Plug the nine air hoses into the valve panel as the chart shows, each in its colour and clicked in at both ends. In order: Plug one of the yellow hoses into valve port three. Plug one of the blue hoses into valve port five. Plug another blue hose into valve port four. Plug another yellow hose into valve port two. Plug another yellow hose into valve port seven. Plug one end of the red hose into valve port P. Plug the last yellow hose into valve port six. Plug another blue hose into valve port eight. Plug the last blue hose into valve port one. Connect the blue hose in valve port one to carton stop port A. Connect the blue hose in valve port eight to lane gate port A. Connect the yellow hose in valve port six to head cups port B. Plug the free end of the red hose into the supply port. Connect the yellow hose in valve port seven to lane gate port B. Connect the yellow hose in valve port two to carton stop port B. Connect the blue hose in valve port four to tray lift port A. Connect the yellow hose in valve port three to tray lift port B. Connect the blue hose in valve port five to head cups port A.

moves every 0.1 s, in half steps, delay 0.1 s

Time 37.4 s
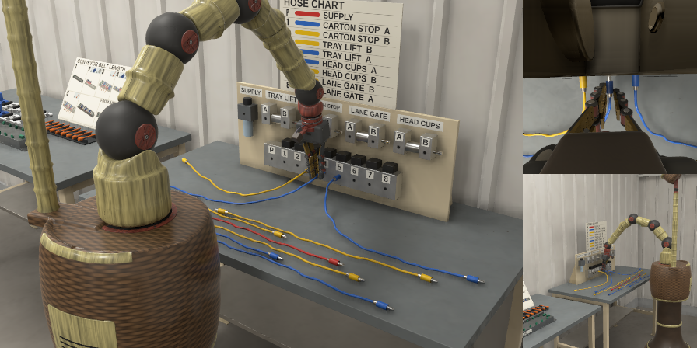C522 R542676684512598514579500439014e486536613

R515490518
R515490518
R515492518
R515492518
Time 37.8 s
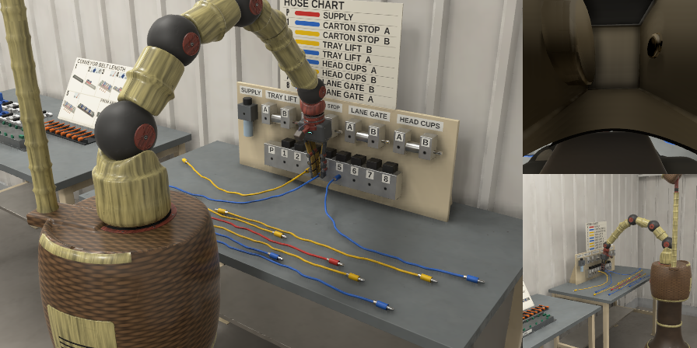C522 R543676685511599513579500439013e487538614

R513492516
R505494505
R497494496
R497494494
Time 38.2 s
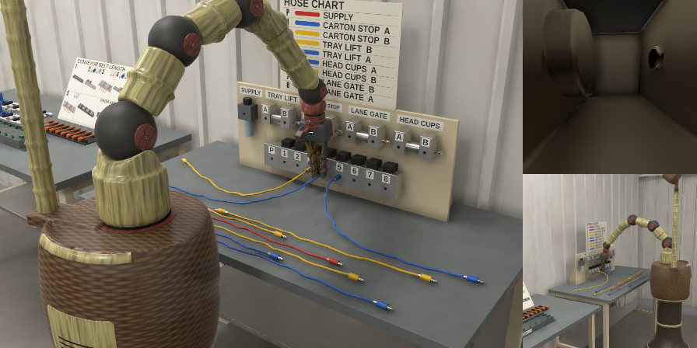C522 R544676686511598514579500439013e488539615

hold
hold
R497494496502500500511
hold
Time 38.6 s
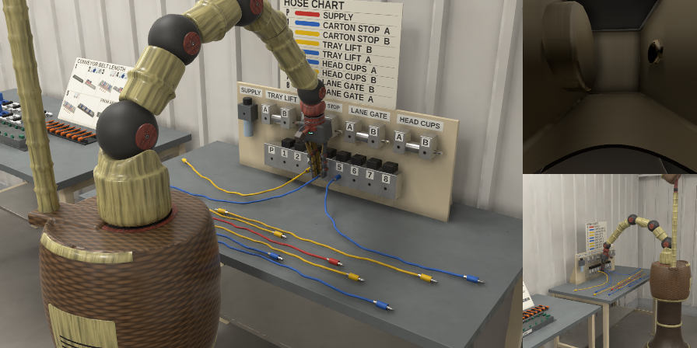C522 R544677686512598515579500439013e487538614

hold
hold
hold
hold
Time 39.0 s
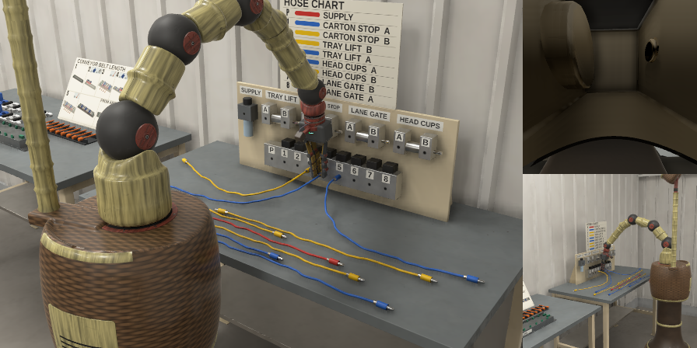C522 R544676686512598516579500439018e487537613

hold
hold
R493490493
R485474482
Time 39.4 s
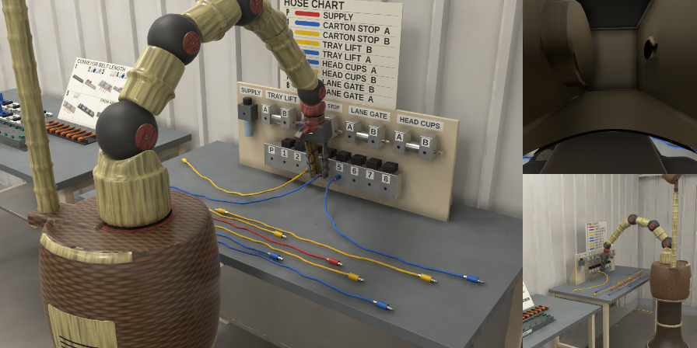C522 R544676686512598516579500439025e487537613

R469462469500496500500
R450460453500490500500
R437472447498482500500
R437486457498470500500
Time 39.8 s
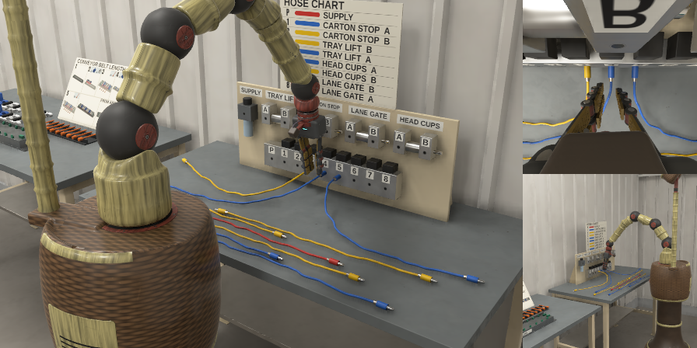C522 R537670679511598516582500442025e483530609

R441496473498464500500
R444502481498460502500
R445504483498460502500
R445502483500460502500
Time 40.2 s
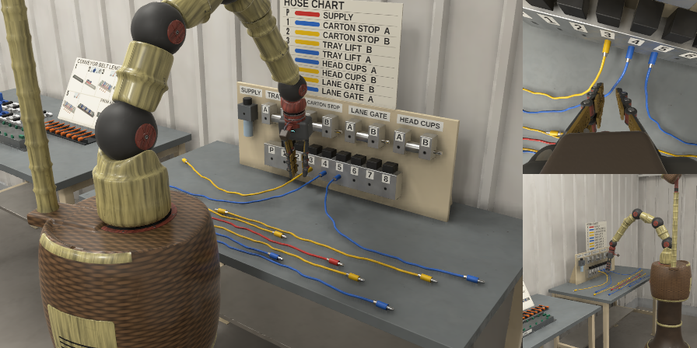C522 R525670673507598518593500464025e478524605

R443504483500460500500
R443502483500460500500
R443504485498460500500
R443504485498460502500
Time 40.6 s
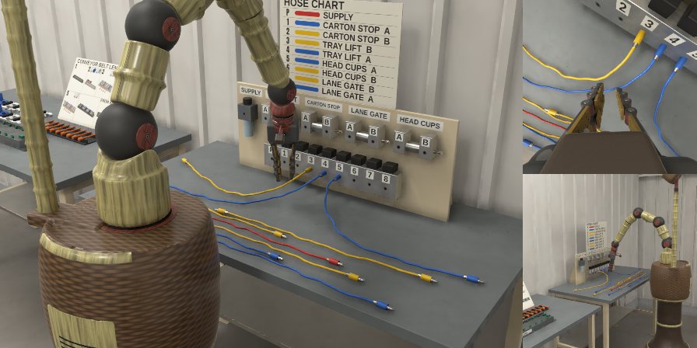C522 R514671670502598519600499492025e475521604

R443504487498460502500
R441504485500460502500
R441504485500462500500
R443504485500462500500
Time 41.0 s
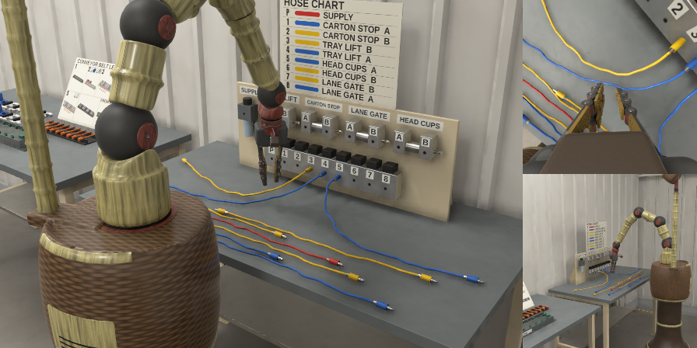C522 R503673668497598518598500519025e471520603

R443502487500460500500
R443504485498460500500
R443504487498460500500
R443504487500460502500
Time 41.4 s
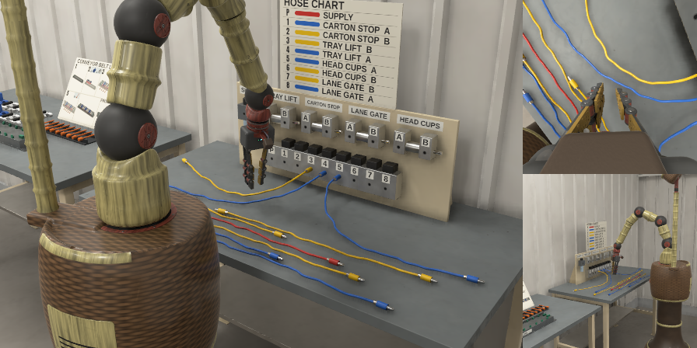C522 R491674665493598516589499545025e467519603

R445504486500460502500
R443504485500460500500
R445506484500462500500
R445508484500466500500
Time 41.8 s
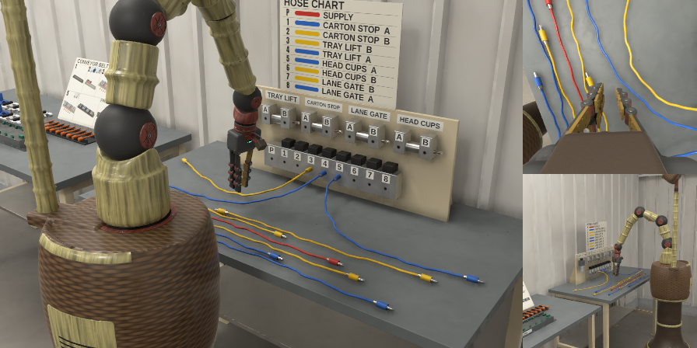C522 R480676663489599513573499568025e462519603

R453510487500472500500
R460516490500484502500
R472514492500494502500
R487506496
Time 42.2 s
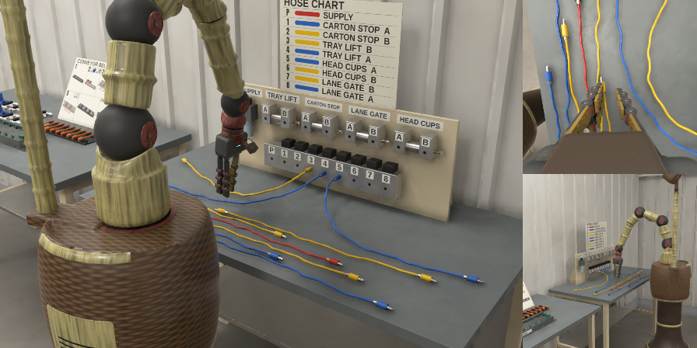C522 R471679661487598511561500579025e459520604

hold
hold
hold
hold
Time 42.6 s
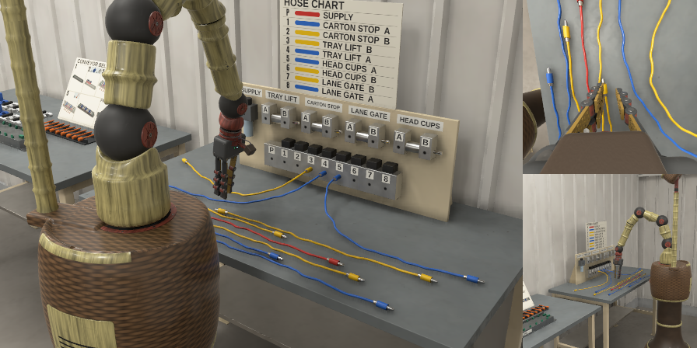C522 R470679661486598511561500579025e458520605

R501498496
hold
hold
R502496498
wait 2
R501508492495496495500
R501520484492492489500
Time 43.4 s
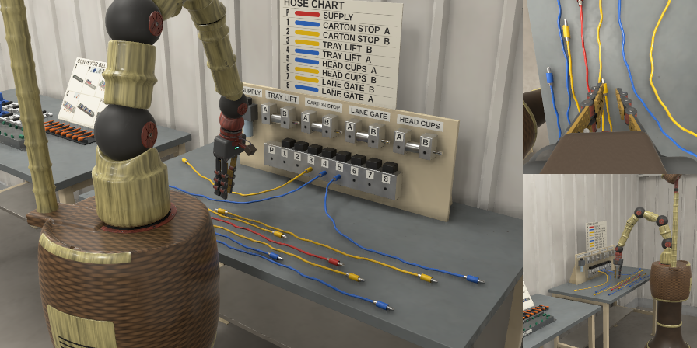C522 R470679661486598511561500579025e458520605

R499536480487488484500
R501542482487486480500
R500544488489488483500
R501540496494494491500
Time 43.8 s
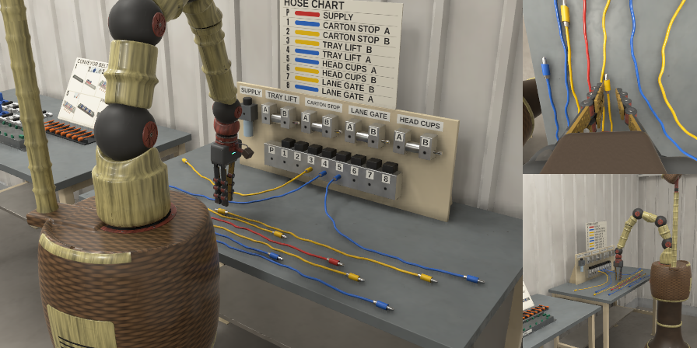C522 R470686657495600502555500583025e456524611

R510522511499498496500
R517508518
R515500516505500505500
R506504501508500511500
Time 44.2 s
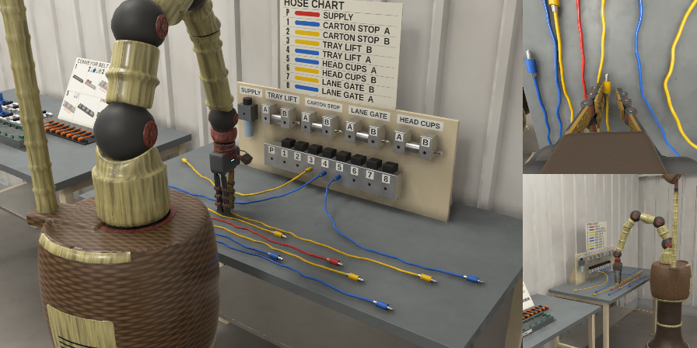C522 R472692659500600500553500585025e456528615

R503504495510500515500
R503504493511500517500
R503502493510500515500
R503502495508500513500
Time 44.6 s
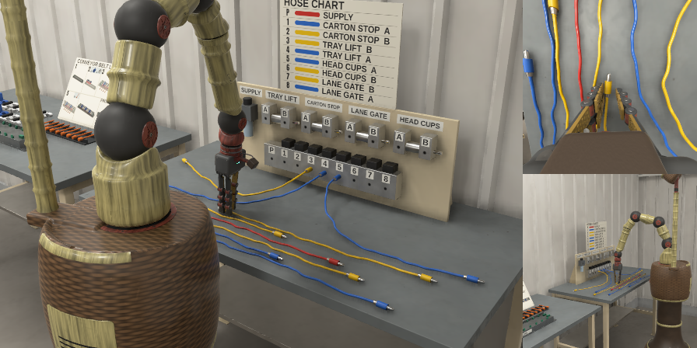C522 R472693660491599505553500585025e461530614

hold
hold
hold
R499500496500506500500
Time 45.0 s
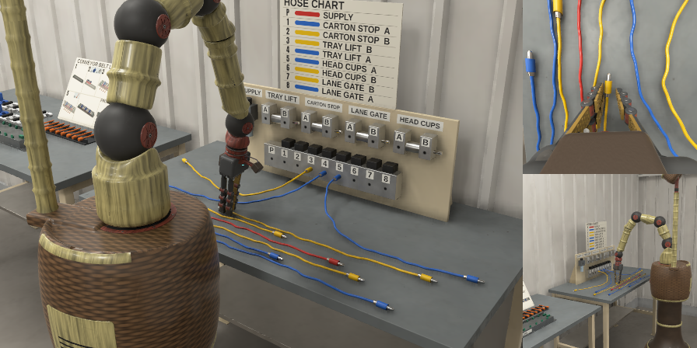C522 R473693659485598509553500585025e463531612

R499496496502512500500
R499498494502516500500
R499502494500516500500
R499502496500512500500
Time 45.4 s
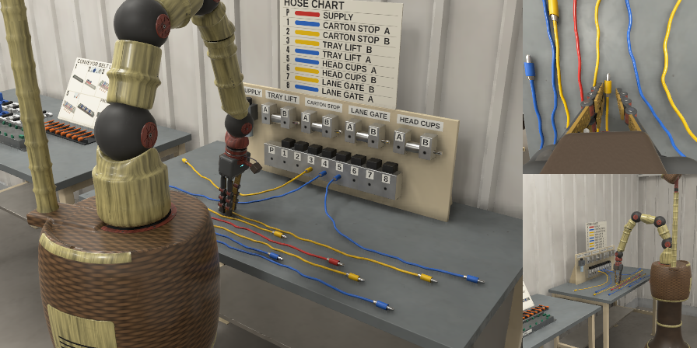C522 R473693659486598510558500581024e463531611

hold
hold
R499502496500500500475
hold
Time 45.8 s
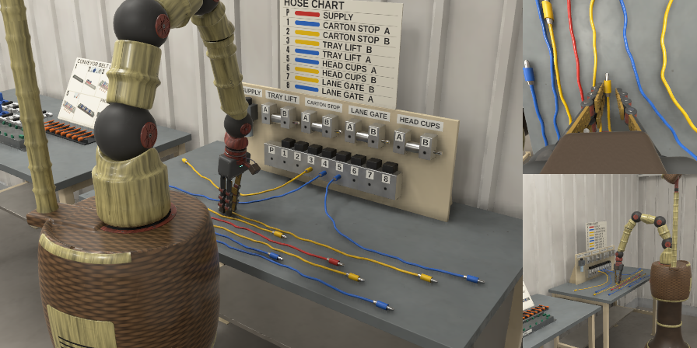C522 R473693659487599511563500578024e463530611

hold
hold
hold
hold
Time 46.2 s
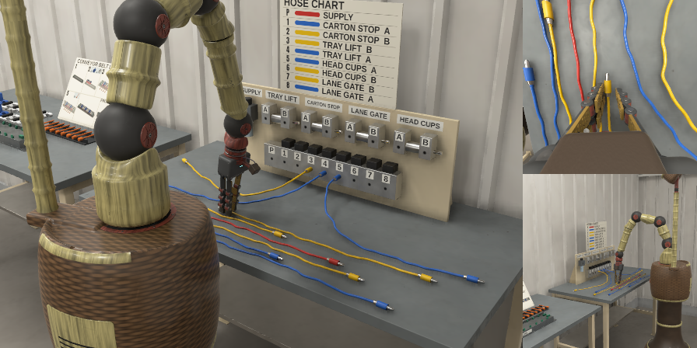C522 R473693659487599510563500578022e463530611

R500500500
hold
hold
hold
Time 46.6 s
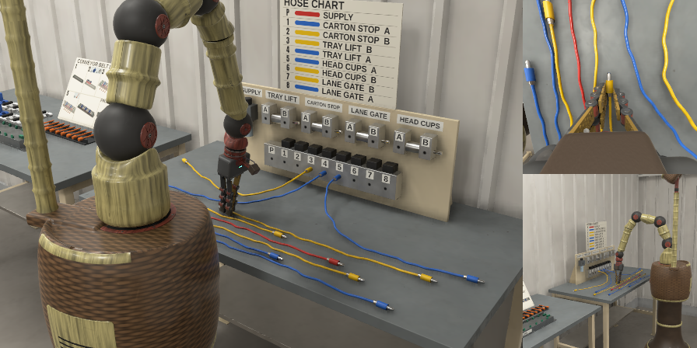C522 R473693659486599510563500578014e463531611

R502496500
R504480501
R509460503500504500500
R515446506500516500500
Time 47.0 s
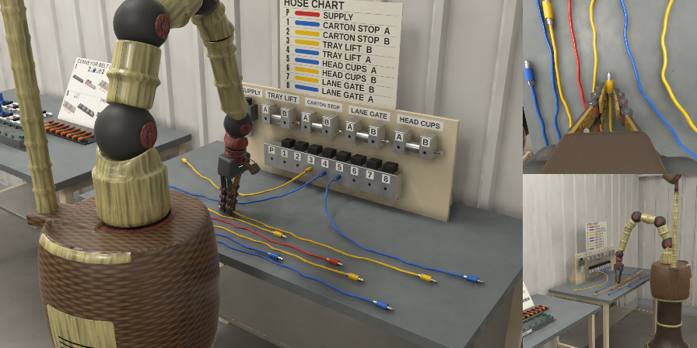C522 R473693659487599511563500578013e463530611

R519448507500528500500
R529460514500536500500
R533472517500538500500
R540480522500540500500
